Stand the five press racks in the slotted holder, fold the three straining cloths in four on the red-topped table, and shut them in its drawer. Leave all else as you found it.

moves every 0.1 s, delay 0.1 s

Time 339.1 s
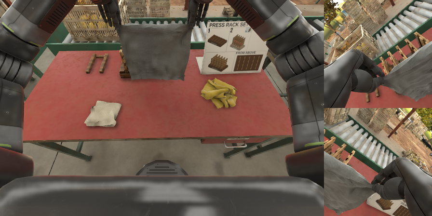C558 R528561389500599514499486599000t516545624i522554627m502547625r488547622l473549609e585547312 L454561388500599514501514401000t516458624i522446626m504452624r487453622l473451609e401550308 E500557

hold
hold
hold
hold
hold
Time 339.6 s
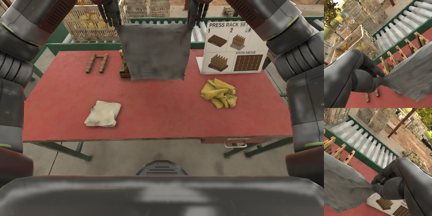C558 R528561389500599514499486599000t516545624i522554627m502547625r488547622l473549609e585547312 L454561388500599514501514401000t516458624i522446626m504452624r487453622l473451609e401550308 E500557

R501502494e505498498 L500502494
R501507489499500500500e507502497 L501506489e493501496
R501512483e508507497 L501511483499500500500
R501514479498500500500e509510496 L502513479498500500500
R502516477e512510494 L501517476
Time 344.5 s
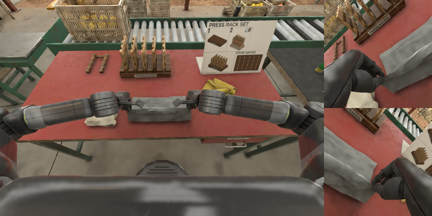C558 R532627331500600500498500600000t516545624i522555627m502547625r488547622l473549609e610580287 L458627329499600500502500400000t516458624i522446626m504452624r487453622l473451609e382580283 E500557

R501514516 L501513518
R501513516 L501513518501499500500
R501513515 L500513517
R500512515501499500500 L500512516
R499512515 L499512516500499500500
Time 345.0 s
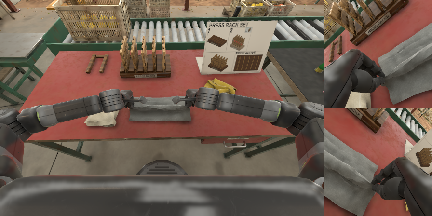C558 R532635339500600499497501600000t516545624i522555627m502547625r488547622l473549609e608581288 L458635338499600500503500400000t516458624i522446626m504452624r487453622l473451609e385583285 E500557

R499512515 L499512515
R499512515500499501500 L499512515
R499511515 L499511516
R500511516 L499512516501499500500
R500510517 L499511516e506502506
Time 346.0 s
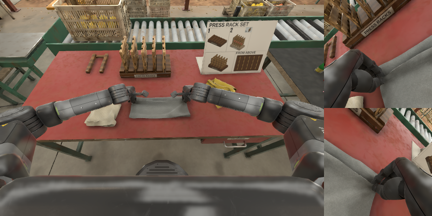C558 R531646355500600500495500600000t516545624i522555627m502547625r488547622l473549609e602584292 L458646354499600500505500400000t516458624i522446626m504452624r487453622l473451609e391586289 E500557

hold
hold
R500500501 L500501501
R500501504501499499500 L499502503
R499502505 L499503504
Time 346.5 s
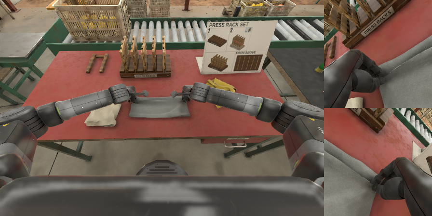C558 R531647356500600500495500600000t516545624i522555627m502547625r488547622l473549609e601585292 L458647355500600500505500400000t516458624i522446626m504452624r487453622l473451609e391586289 E500557

R500502505 L500502504499500499500
R500501502500500500500
R500499500 L500499500500500500500
R500499499
Ri496471485
hold
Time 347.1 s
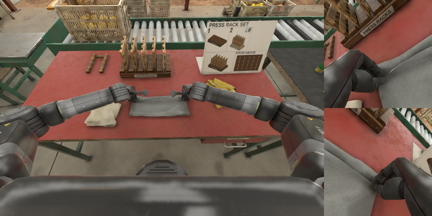C558 R531648358500600500495500600000t516545624i522555627m502547625r488547622l473549609e600585293 L457648356500600500505500400000t516458624i522446626m504452624r487453622l473451609e392586290 E500557

hold
R500500499 L500500500
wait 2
R500500500t505537477i496474487m503489494r500501500l500501500 Lt505460476i497525488m501509495r500499500l500499500
R500499501t502521489i498485493m502497497r500505500l499505500 L499499501t502477489i498514494m501502499r500495500l499495500
R500499503t499502498i498496497m501504499r500508500l499507500 L499499503t500497498i499502498m501495501r500492500l499493500
R500499503t498488500i498507499m500512500r500512500l499510500 L500499504t499509500i499492499m500488501r500488501l499491500
R500499503t498492501i497499498m501507500r500505500l500505500 L500499503t498505500i499499499m500491502r500494500l500495500
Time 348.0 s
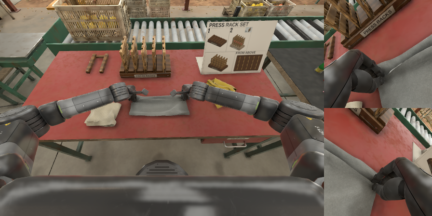C558 R531648359500600500495500600000t517545623i523557627m503550624r488552622l472554609e600585293 L457648357500600499505500400000t517458624i522444626m504450624r487447622l472445609e392586290 E500557

R500499503t497486502i498502499m502511501r500507500l500507500 L500499502t498511501i499494499m500488501r500492500l500493500
R500498503t499494501i500502500m501505501l501505500 L500499502t499505501i500497500m500495501r500497499
R500498503t500491500i500509500m500509500r500509500l501508500 L500499503t500509500i500491500m500492500r500491500l500492500
R500499503t501497500i501505500m499503500r500505500l501505500 L500499503t500503500i500496501m500498500r500496500l500495500
R499499503t500493500i500508500m500507500r500508500l500508500 L500499503t500508500i500492501m500493500r500492500l500491500
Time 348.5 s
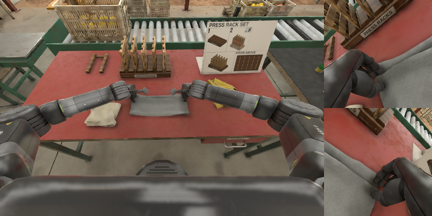C558 R531648360500600500495500600018t515530624i521563625m504564625r488563622l473565609e599585294 L457648359500600499505499400018t515470625i521437625m504436625r487436622l472435609e393586290 E500557

R499499503t500497500i500503500m500503500r500503500l500504500 L500499503t500503500i500497500m500498500r500497500l500496500
R500499503t500492500i500507500m500507500r500507500l500508500 L500499503t500508500i501491500m500493500r500493500l500493500
Rl500505500 L500499502i501492500
Li501492500
Li500495500
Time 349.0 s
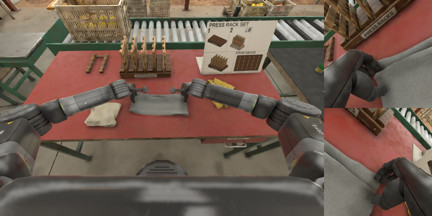C558 R531648362500600500495500600034t515522624i521571625m504571625r487572622l473574609e598585294 L457648361500600499505499400035t515478624i521427626m504429625r487428622l472426609e394586291 E500557

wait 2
Li499500500
Li500501500
R500498500t500497500i500503500m500503500r500503500l500503500 L500498499t500503500i500498500m500497500r500497500l500496500
R500494499t500496500i500505500m500504500r500504500l500504500 L500495499t500504500i500497500m500496500r500496500l500495500
R500490499i500504500r500504500l500504500 L500490499i500499500
R500484499 L500484499
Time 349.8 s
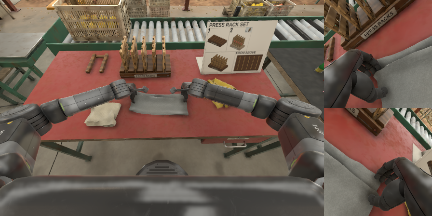C558 R531647362500600500494500600040t515519624i521574625m504574625r487575622l472577609e598585295 L457648361500600499505500400042t514481624i521423625m504425625r487425622l472423609e394586291 E500557

R500480499 L500479499
R500478499 L500478499
R501479499 L500479499501500500500
R500482499 L500482499
R500486499500501500500 L500486499
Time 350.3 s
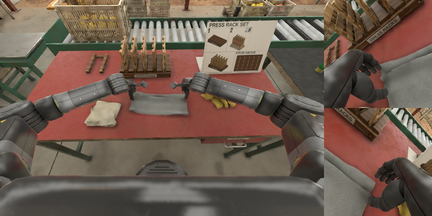C558 R531638362500600500495500600043t515518624i521576625m504576625r487577622l472579609e600581295 L457639361500600500505500400044t514483624i521423625m504424625r487423622l472421609e392583292 E500557

R500493499 L500492499
R500497499
hold
hold
L499498500500503499500
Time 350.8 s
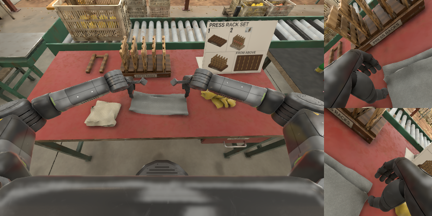C558 R531635362500600500495500600043t515518624i521576625m504576625r487577622l472579609e600580296 L457635361500600500505500400044t514483624i521423625m504424625r487423622l472421609e392582292 E500557

L498496501501507498500
L495494502502511496500
L494494502502515495500
L494494502502516495500
L494493503502516495500e486488492
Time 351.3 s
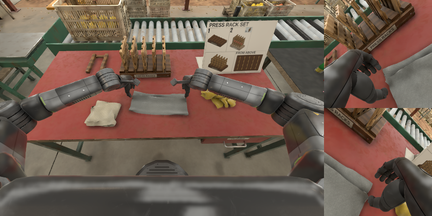C558 R531635362500600500495500600043t515518624i521576625m504576625r487577622l472579609e600580296 L455634362506600502488502401044t514483624i521423625m504424625r487423622l472421609e387580289 E500557

L494493504503516495500e487487493
L494494504503516495500
L494495503502516495500
L494495503502516495500
L494496503502516495500
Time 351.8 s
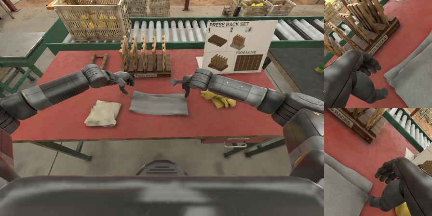C558 R531635362500600500495500600043t515518624i521576625m504576625r487577622l472579609e600580296 L453631364515599503461509409044t514483624i521423625m504424625r487423622l472421609e381574285 E500557

L495497503502516495500
L495496504503516494500
L495497503503516494500
L495498503504516494500
L496499503505516494500
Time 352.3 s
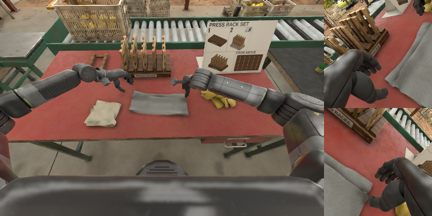C558 R531635362500600500495500600043t515518624i521576625m504576625r487577622l472579609e601580296 L450629366525597501438517423044t514483624i521423625m504424625r487423622l472421609e380572284 E500557

L496500502507515494500
L496500502508514493500
L495499502507514493500
L495499503507514493500
L496500503508514493500
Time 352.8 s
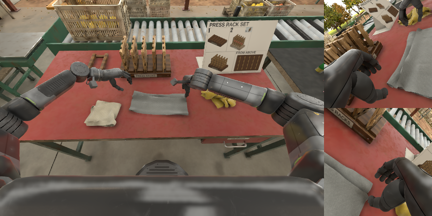C558 R531635362500600500495500600043t515518624i521576625m504576625r487577622l472579609e601580296 L448629368537593504424533444044t514483624i521423625m504424625r487423622l472421609e383580284 E500557

L496500503508514493500
L496500503507514493500
L496500504507514493500
L497501504508514493500
L497501504508513493500
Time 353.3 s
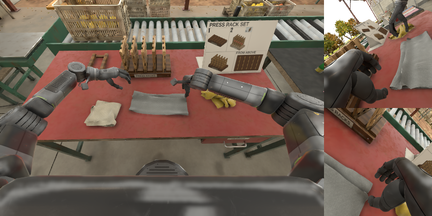C558 R531635362500600500495500600043t515518624i521576625m504576625r487577622l472579609e601580296 L446630370550586505419549469044t514483624i521423625m504424625r487423622l472421609e391586288 E500557

L496501503507513494500
L496501503507513494500
L497501503506511495500
L499501501504508496500
L500499499502505498500
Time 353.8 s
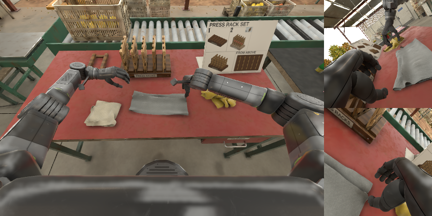C558 R531635361500600500495500600043t515518624i521576625m504576625r487577622l472579609e601580296 L445631372561579504421561493044t514483624i521423625m504424625r487423622l472421609e405585300 E500557

hold
hold
hold
L500499499
Rt500504500i500498500m500497500r500497500l500498500 L500499499500499501500t501496500i500503500m500503500r500503500l500503500
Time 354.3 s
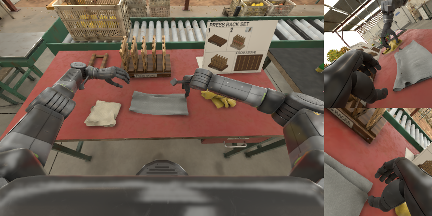C558 R531635361500600500495500600043t515518624i521576625m504576625r487577622l472579609e601580296 L445631372562579503422562496044t514483624i521423625m504424625r487423622l472421609e411583304 E500557

Rt500506500i500495500m500495500r500495500l500496500 L501499499499497502500t501494500i500505500m500505500r500505500l500505500
R500500497m500495500r500495500l500496500 L502498497497494503500i500505500m500505500r500505500l500505500
R500500495t500504500i500496500m500496500r500495500l500495500 L503497495495491505500t500499500i500502500m500501500r500504500l500505500e468508474
R500501494t500503500i500499500m500499500r500497500 L504496493494488506500t500491498i500504499m500503499e464504472
R500501495t501512497i500495499m500497499 L505496493493486507500t500499500i500502500m500502500
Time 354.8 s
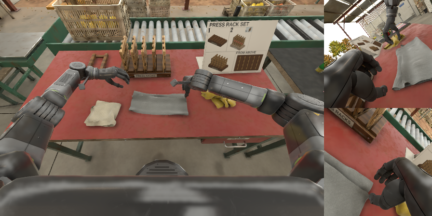C558 R531635360500600500495500600032t515524624i521571625m504570625r487571622l472574609e601580295 L445631372556582504419556486034t515478624i521428625m504428625r487429622l472427609e402586297 E500557

R500502495t500501500i500499500m500499500 L506496493493485507500t500494499i500503500m500502500
R501501496t501507498i500495499m500497499 L506496494493486507500t501488497i500507499m500504499
R501501496t499494502i500501501m500500501 L506497495493486507500t500502500i500500501m500501500
R501502496499500501500t500495501 L506497495493486507500i500498500
R500502495 L506497495493486507500t499509502m500498501
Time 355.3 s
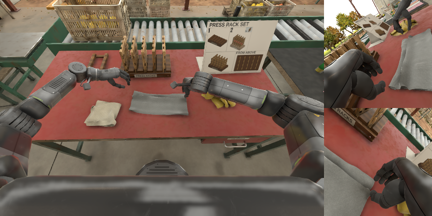C558 R531636359500600500495500600025t515528624i521568625m504568625r487570622l472572609e601581295 L447630369544590506420542458022t516469623i521433625m504432625r487430622l472428609e388585286 E500557

R501501496m500501500 L506497495493486507500
R501501497 L506498496493486507500
R501502497 L506498496493486507500
R500502497 L506498496493486507500
R500502498 L506498496494485507500
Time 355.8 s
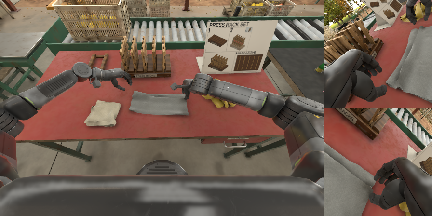C558 R531638357500600499495501600030t515524624i521569626m504570626r487570622l472572609e602582294 L450630367531595503429526435030t515476624i521431625m504431626r487430622l472428609e382577284 E500557

R500502498e500498501 L506498496494485506500e496479506
R500503498 L507499496495484506500e498482506
R501502499 L507500496497483506500e500488505
R501502499 L508501496498483506500e502496504
R501502499 L508501496498483505500e504501505
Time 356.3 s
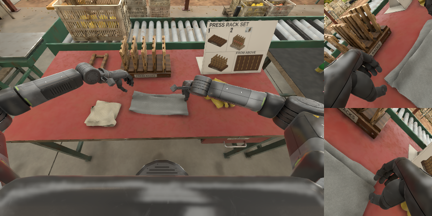C558 R531640357500600499495501600030t515524624i521569626m504570626r487570622l472572609e602582294 L452630365519598503447513416030t515476624i521431625m504431626r487430622l472428609e380569286 E500557

R500503499 L508503496497483505500
R500503499 L507504497498483506500
R500503499 L507505497498484506500
R501503499 L507506497498483506500
R500503499 L506507498498483505500
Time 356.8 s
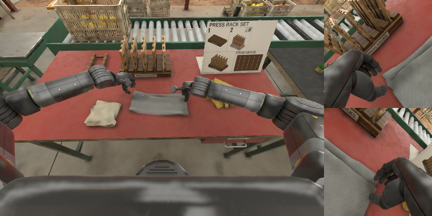C558 R531641357500600499495501600030t515524624i521569626m504570626r487570622l472572609e601582294 L455633364509600503473505404030t515476624i521431625m504431626r487430622l472428609e383572289 E500557

R500503499 L505509498498484505500
R500503499 L503511499498485505500
R500503500 L502513499498487505500
R500502500 L502519499498492503500
R500501499 L501522499
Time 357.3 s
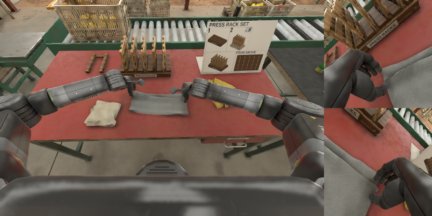C558 R531643357500600499495501600030t515524624i521569626m504570626r487570622l472572609e601583293 L457639364500600500498500400030t515476624i521431625m504431626r487430622l472428609e391577294 E500557

R500500499 L500515499
hold
L500499499501500500500
hold
hold
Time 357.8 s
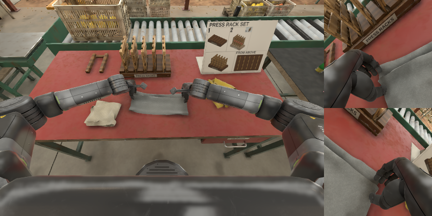C558 R531644357500600499495501600030t515524624i521569626m504570626r487570622l472572609e601584293 L457644364500600500500500400030t515476624i521431625m504431626r487430622l472428609e393580294 E500557

R500503499 L500502499
R499506499501499500500 L501506499e503500502
R499509499 L502508499
R499508500 L501507500
R500505499500500499500
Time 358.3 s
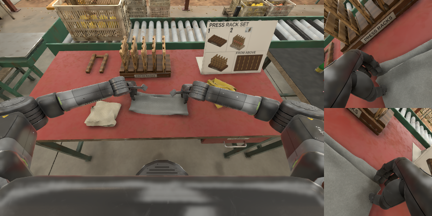C558 R531647357500600500495500600030t515524624i521569626m504570626r487570622l472572609e600585293 L457647364500600500500500400030t515476624i521431625m504431626r487430622l472428609e393581294 E500557

L500501499
L501499499
hold
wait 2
Rt500505500i500494500m500494500r500495500l500495500 Lt500495500i500504500m500506500r500505500l500505500
hold
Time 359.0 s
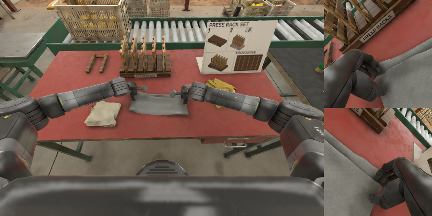C558 R531648357500600500494500600030t515524624i521569626m504570626r487570622l472572609e600586293 L457648364500600500500500400030t515476624i521431625m504431626r487430622l472428609e394582294 E500557

Rt500505500i500494500m500494500r500495500l500495500 Lt500495500r500505500l500505500
Rt500505500i500494500m500494500r500495500l500495500 Lt500496500i500504500m500506499r500505500l500505500
Ri500494500m500494500r500495500l500495500 Lt500496500i500504500m500506499r500505500l500505500
Rt500504500i500494500m500494500r500495500l500494500 Li500504500m500505500r500505500l500505500
Rt500504500i500493500m500494500r500495500l500494500 Lt500496500i500504500m500504500r500505500l500505500
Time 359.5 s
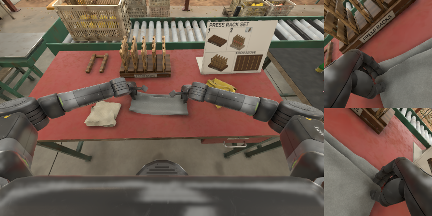C558 R531648357500600500494500600012t515532624i521559626m504559626r487561622l472563609e600586293 L457648364500600500500500400015t515469624i521437625m504441625r487438622l472437609e394582294 E500557

Rt500505500i500493500m500494500r500495500l500494500 Lt500496500i500504500m500504500r500505500l500505500
Rt500505500i500493499m500494499r500494500l500494500 Lt500496500i500504500m500505500r500505500l500505500
Rt500505500i500493498m500494499r500494500l501494500 Lt500496500i500504500m500505500r500506500l500505500
Rt500505500i500494499m500494500r500494500l501494500 Lt500496500i500504500m500505500r500506500l500505500
Rt500506500m500495500r500494500l500494500 Lt500496500i500504500m500505500r500506500l500506500
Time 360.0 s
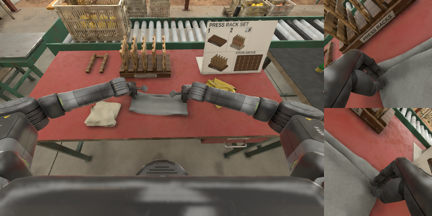C558 R531648357500600500495500600000t515537625i521551626m504551625r487553622l472554610e600586293 L457648364500600500500500400003t515463624i521443625m504447625r487446622l472444609e394582294 E500557

Rt500508500r500495500 Lt500495500i500505500m500505500r500506500l500506500
Rt500513496i499493498m500496498 Lt500495500i500505500m500504500
Rt503531486i497484493m501491495 Lt500494500i500505500
Rt506545474i496475487m502487492 Lt500493499i500507498
Rt506548470i495473485m502486492 Lt500488496m501505498
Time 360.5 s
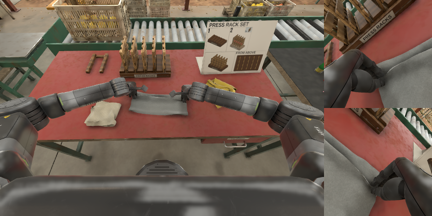C558 R531648357500600500495500600000t516540625i524550626m503548626r487547622l472549610e600585293 L457648364500600500500500400000t515461626i521447626m504451627r487453622l472451609e394582294 E500557

Ri493474486 Lt502471487i498516493m501509495
Ri495473485 Lt505457475i497524488m501514492
R500499499 Lt506453470i497527486m501515491
Rt507544472 Lt506454471
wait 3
R500495500 L500495499
R500490500 L500489499
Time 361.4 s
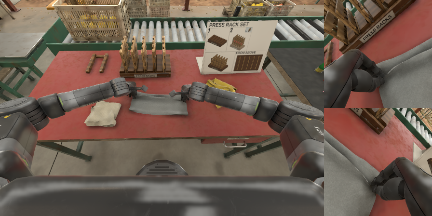C558 R530648357500600500495500600000t515542625i522551626m504548626r487547622l472549610e600585293 L457648364500600500500500400000t516459625i521447626m505452626r487453622l472451609e394582294 E500557

R500483501 L500483500
R500479501500500501500 L500479500
R499477501 L500476499
R500477501 L500477499
R500481500e502490504 L500481499
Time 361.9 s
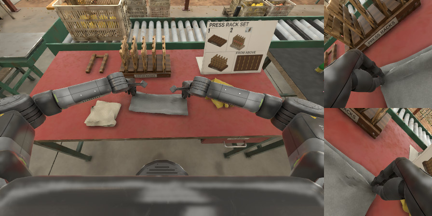C558 R530640358500600500495500600000t515542625i522551626m504548626r487547622l472549610e601583294 L457640364500600500500500400000t516459625i521447626m505452626r487453622l472451609e392578294 E500557

R500486500 L500486500
R500492500500501500500 L500492499
hold
hold
hold
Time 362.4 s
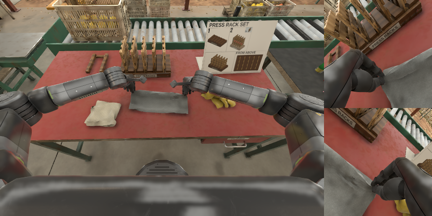C558 R530634358500600500495500600000t515542625i522551626m504548626r487547622l472549610e601580295 L457634364500600500500500400000t516459625i521447626m505452626r487453622l472451609e391576295 E500557

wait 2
R500492501 L500492501
R500484504 L500484502501500500500
R500474508501500500500 L500473504e498487504
R499469510502501500500 L499468504502499500500e498484505
R499465510502501500500 L499464505
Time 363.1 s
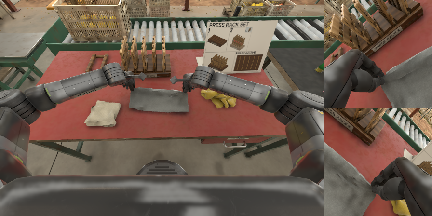C558 R530629360500600500495500600000t515542625i522551626m504548626r487547622l472549610e601577296 L457629365500600501500501400000t516459625i521447626m505452626r487453622l472451609e391574296 E500557

R499464510502501500500 L499464504502499500500
R499463510502501500500 L499463505
R499464510e496482509 L500464505501500500500
R499465509501501499500e496482509 L500463505502500500500
R499464509502501500500e496483508 L500464505
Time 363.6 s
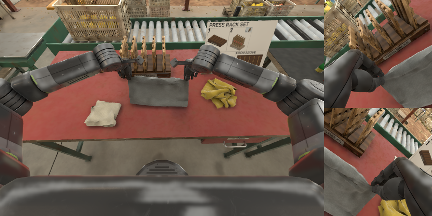C558 R530611366500600503497497600000t515542625i522551626m504548626r487547622l472549610e600570300 L457611368500600504501504400000t516459625i521447626m505452626r487453622l472451609e390566298 E500557

R500465508503501500500e496485507 L499465504502500500500
R500463508503500500500e497484506 L499463505503500500500
R500464508503500500500e496484506 L499463505503500500500
R499463508503500500500 L500463505503500500500
R499464507503500500500 L500465504503500500500
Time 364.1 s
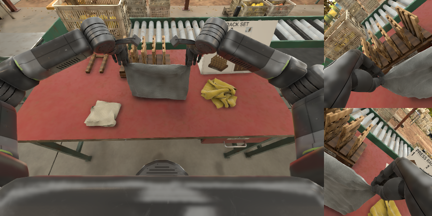C558 R529593371500600508498492600000t515542625i522551626m504548626r487547622l472549610e598561304 L456592371500600508501508400000t516459625i521447626m505452626r487453622l472451609e390559300 E500557

R499464507504500500500 L499465504503500500500
R500464507504500500500 L499464505504500500500
R500464506503500500500 L499463505504500500500e502482503
R500463506503500500500 L500464505503500500500
R499464506503500500500 L500465504503500500500
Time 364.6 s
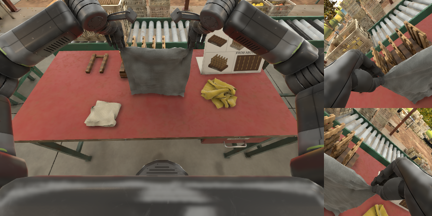C558 R529575375500599513498487599000t515542625i522551626m504548626r487547622l472549610e596554306 L456575374500599514501514401000t516459625i521447626m505452626r487453622l472451609e392551301 E500557

R500470505503500500500e497483502 L500471503503500500500
R500478503502500500500e498487501 L499478502
R500488500 L500488501
hold
R500499499
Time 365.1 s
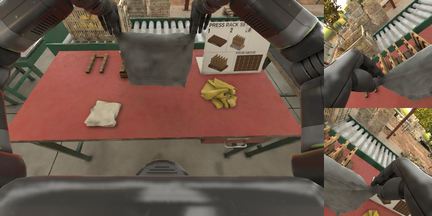C558 R529562378500599517498483599000t515542625i522551626m504548626r487547622l472549610e594547308 L456562376500599517501517402000t516459625i521447626m505452626r487453622l472451609e393545302 E500557

hold
hold
hold
hold
hold
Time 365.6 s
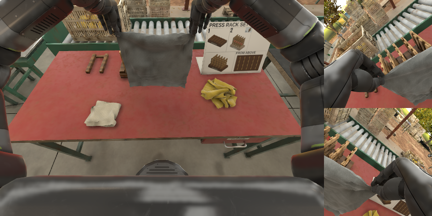C558 R529562378500599517498483599000t515542625i522551626m504548626r487547622l472549610e594547308 L456562376500599517501517402000t516459625i521447626m505452626r487453622l472451609e393545302 E500557

hold
hold
hold
hold
hold
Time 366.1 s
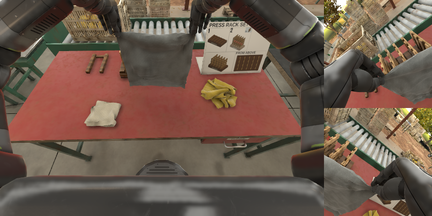C558 R529562378500599517498483599000t515542625i522551626m504548626r487547622l472549610e594547308 L456562376500599517501517401000t516459625i521447626m505452626r487453622l472451609e393545302 E500557

hold
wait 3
R501499494 L500499494
R501500488 L501499487
R502500481499500500500 L501500480498499500500
R502501476498499500500 L502500475
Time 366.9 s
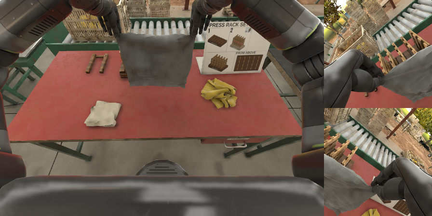C558 R529563375500599517498483599000t515542625i522551626m504548626r487547622l472549610e595547307 L456562373500599517501517401000t516459625i521447626m505452626r487453622l472451609e392546302 E500557

R502501474497499500500 L502501473497499500500
R501502474497499500500 L502502473
R502502475497500500500 L501503474497500500500
R502504475497500500500 L501504474497500500500
R501504475497500500500 L502504474497499500500
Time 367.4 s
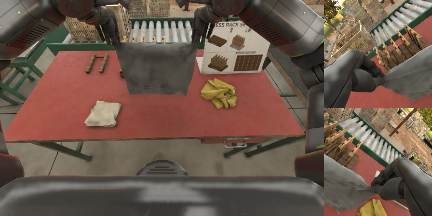C558 R530564362500599512497488599000t515542625i522551626m504548626r487547622l472549610e599548305 L457564360500599513503513401000t516459625i521447626m505452626r487453622l472451609e389546299 E500557

R501504475 L502504474497499500500
R502505475498500500500e509499494 L502504474497500500500
R502506475497499500500 L502506474e494497494
R502506475497500500500 L501507474498500500500e494498494
R501507475497500500500 L501507475497500500500
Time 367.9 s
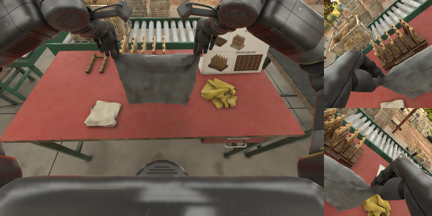C558 R530567350499600508497492600000t515542625i522551626m504548626r487547622l472549610e603549302 L457567347500600509503509400000t516459625i521447626m505452626r487453622l472451609e386546297 E500557

R501508475 L502508475497500500500
R501508477498500500500 L502508476497500500500
R501507481498500500500 L501507480
R501505485498500500500 L501505484
L500502491499500500500
